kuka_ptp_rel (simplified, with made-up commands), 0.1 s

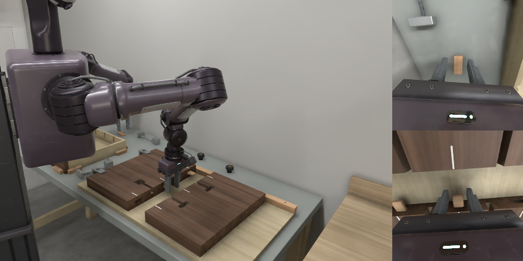R joints 97 14 -121 101 -57 3 -114, 407 -16 30, -3 6 -100, -94 -35 0, 36. L joints 88 63 -125 41 -64 26 -8, 442 657 29, 0 0 -100, -99 -12 0, 40. Torso joints 788. Base. Camera -35 -906 630, 48 80 -35, 86 -51 3

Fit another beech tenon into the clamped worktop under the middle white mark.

R: PTP_REL {A1 0.27, A2 0.47, A3 -0.21, A4 1.18, A5 -0.44, A6 -0.60, A7 0.50}
L: PTP_REL {A1 0.07, A2 0.08, A3 0.03, A4 0.14, A5 -0.03, A6 -0.11, A7 0.02}
